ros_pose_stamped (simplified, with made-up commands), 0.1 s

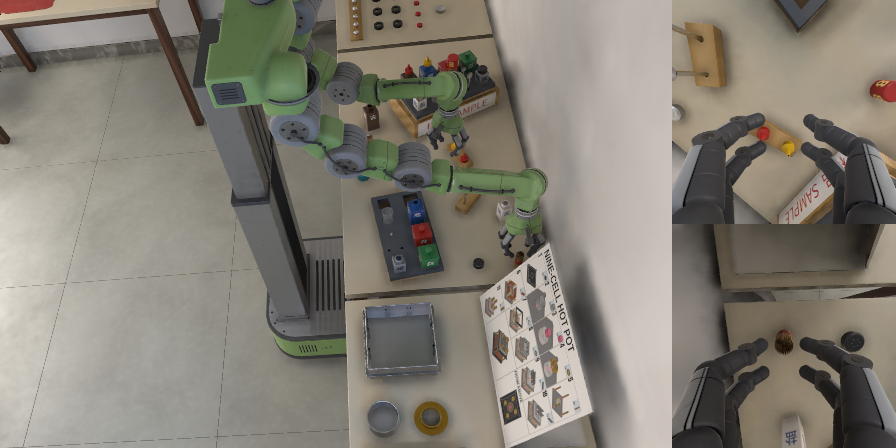R 637 -277 65, 0 -14 -99, -100 1 0, 34, tips 19 -25 147, 18 26 146, -18 26 146, -18 -26 147. L 476 91 110, 0 0 -100, -81 59 0, 42, tips 18 29 147, 18 -29 147, -18 -29 147, -18 29 147. Base. Camera 268 -1223 1612, -8 57 -82, 99 -2 -11
right_pose: {position: {x: 0.6370, y: -0.2774, z: 0.0651}, orientation: {x: 0.702, y: -0.708, z: 0.047, w: 0.050}}
right_gripper: {position: 0.0344}
right_thumb: {thumb_x: 0.0185, thumb_y: -0.0248, thumb_z: 0.1466}
right_index: {index_x: 0.0184, index_y: 0.0255, index_z: 0.1464}
right_middle: {middle_x: -0.0184, middle_y: 0.0257, middle_z: 0.1464}
right_ring: {ring_x: -0.0184, ring_y: -0.0258, ring_z: 0.1465}
left_pose: {position: {x: 0.4763, y: 0.0908, z: 0.1098}, orientation: {x: -0.451, y: 0.892, z: 0.001, w: 0.001}}
left_gripper: {position: 0.0421}
left_thumb: {thumb_x: 0.0184, thumb_y: 0.0288, thumb_z: 0.1467}
left_index: {index_x: 0.0184, index_y: -0.0292, index_z: 0.1468}
left_middle: {middle_x: -0.0184, middle_y: -0.0285, middle_z: 0.1467}
left_ring: {ring_x: -0.0184, ring_y: 0.0288, ring_z: 0.1466}
base: {forward: 0.0000, left: 0.0000, turn_left: 0.000}

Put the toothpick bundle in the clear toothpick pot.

right_pose: {position: {x: 0.6368, y: -0.2768, z: 0.0621}, orientation: {x: 0.703, y: -0.708, z: 0.048, w: 0.048}}
right_gripper: {position: 0.0239}
right_thumb: {thumb_x: 0.0185, thumb_y: -0.0220, thumb_z: 0.1461}
right_index: {index_x: 0.0184, index_y: 0.0207, index_z: 0.1449}
right_middle: {middle_x: -0.0184, middle_y: 0.0201, middle_z: 0.1449}
right_ring: {ring_x: -0.0184, ring_y: -0.0202, ring_z: 0.1450}
left_pose: {position: {x: 0.4759, y: 0.0908, z: 0.1100}, orientation: {x: -0.451, y: 0.892, z: 0.001, w: 0.001}}
left_gripper: {position: 0.0423}
left_index: {index_x: 0.0184, index_y: -0.0299, index_z: 0.1467}
left_middle: {middle_x: -0.0184, middle_y: -0.0281, middle_z: 0.1467}
left_ring: {ring_x: -0.0184, ring_y: 0.0285, ring_z: 0.1469}
base: {forward: -0.0002, left: -0.0001, turn_left: 0.000}
